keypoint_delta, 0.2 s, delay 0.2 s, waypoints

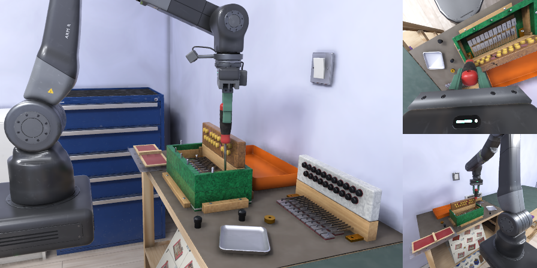R 65 158 861, 0 100 0, 1 0 100, 31. Base. Camera 387, 0 23 97, 100 -1 0

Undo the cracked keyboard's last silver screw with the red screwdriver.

R503494501489500531507500465 B500499500
